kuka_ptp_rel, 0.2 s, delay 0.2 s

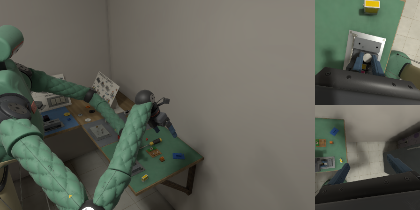R joints 52 62 -35 123 -121 102 19, 724 -409 493, 47 -12 -87, 32 -90 30, 110. L joints 56 25 -87 102 -123 69 0, 650 -90 47, 6 -25 -97, -98 -22 0, 24. Torso joints 877. Base. Camera 285 -1253 1177, 37 79 -49, 92 -40 4

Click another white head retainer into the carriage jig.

R: PTP_REL {A1 0.03, A2 -0.06, A3 -0.03, A4 -0.12, A5 -0.02, A6 -0.01, A7 -0.07}
L: PTP_REL {A1 0.01, A2 -0.04, A3 0.01, A4 -0.10, A5 0.07, A6 -0.01, A7 -0.07}
L: GRIP(0.0)
